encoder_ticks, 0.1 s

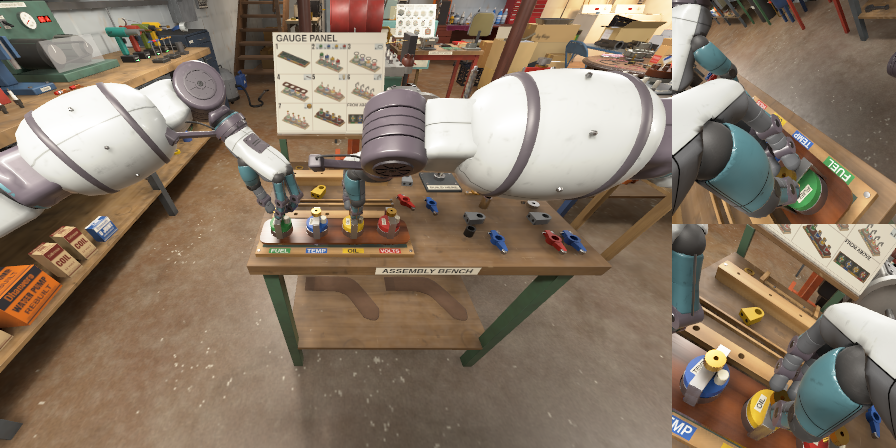R joints 131 42 -93 126 54 -82 85, 685 -40 104, 4 3 -100, 100 4 5, 10, tips 21 44 152, 33 73 154, 8 74 154. L joints 110 48 -65 99 116 -84 -61, 687 134 103, 0 -5 -100, 36 93 -5, 10, tips 21 -41 154, 34 -70 154, 8 -74 154. Torso joints 276. Base. Head 0 43. Camera 261 0 450, 73 0 -68, 0 -100 0
3539,2529,992,3482,2659,1116,3017,10,21,44,152,33,73,154,8,74,154,3300,2590,1304,3178,3363,1097,1357,10,21,-41,154,34,-70,154,8,-74,154,276,0,0,2048,2049,2537

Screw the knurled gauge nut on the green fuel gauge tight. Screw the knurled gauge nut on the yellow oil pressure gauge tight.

3541,2450,991,3456,2674,916,3253,0,22,47,152,33,72,154,8,73,154,3316,2516,1295,3098,3404,928,1156,0,21,-45,153,34,-69,153,8,-72,153,275,0,0,2048,2049,2537
